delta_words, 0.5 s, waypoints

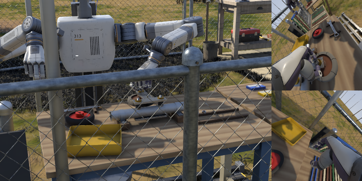R -377 429 1443, 0 100 0, 17 0 -99, 48, tips 15 15 124, 24 78 125, 6 79 125, -10 40 66, -21 39 60. L 15 548 1646, 0 100 0, 83 0 55, 11, tips 17 -28 107, 18 -66 108, 7 -44 74, -10 -40 66, -21 -39 60. Base. Camera 651, -1 31 95, 100 2 0

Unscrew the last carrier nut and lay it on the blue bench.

R near 1 open 1t500500500i500500500m500500500r500500500l501500500 L left 4 away 1 cw 66 close 1t500500500i500500500m500500500r500501500l500500499 B500500500
